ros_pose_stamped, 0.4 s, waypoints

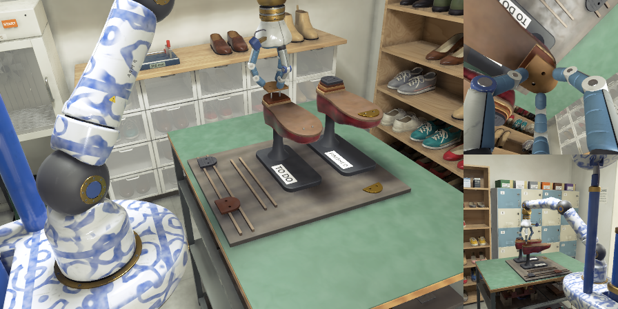R 543 258 238, 1 1 -100, -16 99 1, 40, tips 0 -28 147, 24 13 147, -25 14 147. Base. Camera 153 -591 566, 26 83 -50, 94 -34 -7
pose: {position: {x: 0.5435, y: 0.2579, z: 0.2377}, orientation: {x: -0.081, y: 0.997, z: 0.006, w: 0.003}}
gripper: {position: 0.0402}
thumb: {thumb_x: 0.0000, thumb_y: -0.0282, thumb_z: 0.1469}
index: {index_x: 0.0242, index_y: 0.0133, index_z: 0.1473}
middle: {middle_x: -0.0246, middle_y: 0.0143, middle_z: 0.1472}
base: {forward: 0.0000, left: 0.0000, turn_left: 0.000}

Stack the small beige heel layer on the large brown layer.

pose: {position: {x: 0.5441, y: 0.2529, z: 0.2153}, orientation: {x: -0.081, y: 0.997, z: 0.003, w: 0.001}}
gripper: {position: 0.0252}
thumb: {thumb_x: 0.0000, thumb_y: -0.0183, thumb_z: 0.1434}
index: {index_x: 0.0109, index_y: 0.0066, index_z: 0.1417}
middle: {middle_x: -0.0109, middle_y: 0.0070, middle_z: 0.1417}
base: {forward: -0.0001, left: -0.0001, turn_left: 0.000}
